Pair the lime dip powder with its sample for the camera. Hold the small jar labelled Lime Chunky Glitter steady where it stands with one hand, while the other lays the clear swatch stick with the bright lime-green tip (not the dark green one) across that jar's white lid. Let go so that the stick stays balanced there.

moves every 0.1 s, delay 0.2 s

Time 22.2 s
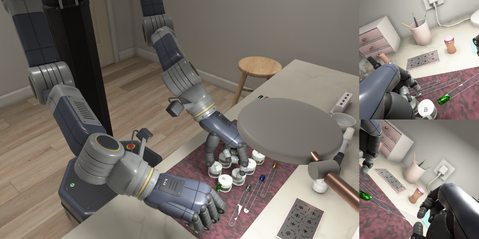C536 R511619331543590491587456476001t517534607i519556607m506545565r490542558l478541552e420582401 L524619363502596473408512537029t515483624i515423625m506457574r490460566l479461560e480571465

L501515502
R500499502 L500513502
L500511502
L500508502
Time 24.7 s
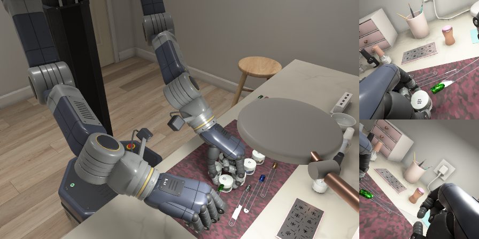C536 R511619331543590491587456475001t517534607i519556608m506545565r490542558l478541552e420582401 L524628364502596473408512537015t515474624i515431625m506456569r490460561l479461555e480570464

R508498511
R507502511
R507508507
R507511503
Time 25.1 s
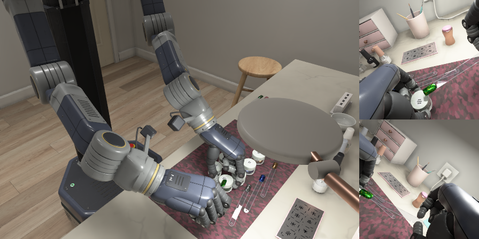C536 R514619334543590493587456478001t517534607i519556608m506545565r490542558l478541552e420582401 L524628364502596473408512537015t515474624i515431625m507456567r490459560l479460554e480570464

R506511500
R506511501
R506508506
R505504512
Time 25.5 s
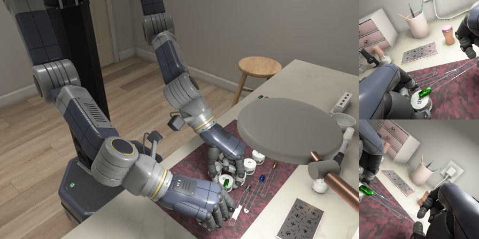C536 R517624335543590493587456478001t517534607i519556608m506545565r490542558l478541552e423580401 L524628364502596473408512537015t515474624i515431625m507456567r490459560l479460554e480570464

R504500514 L499499502
R503499515
R503499516
R503500516
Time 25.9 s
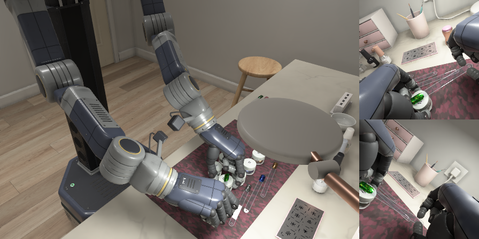C536 R519626339543590493587456478001t517534607i519556608m506545565r490542558l478541552e423582403 L524628364502596473408512537015t515474624i515431625m507456567r490459560l479460554e480570464

R503499515
R504499515
R503500514
R502500512500499500500
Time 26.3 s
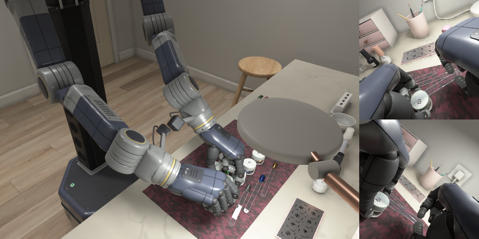C536 R520626345543590493587456478001t517534607i519556608m506545565r490542558l478541552e422585407 L524628363502596473408512537015t515474624i515431625m507456567r490459560l479460554e480570464

R501499507
hold
hold
Rt500503498i500497499
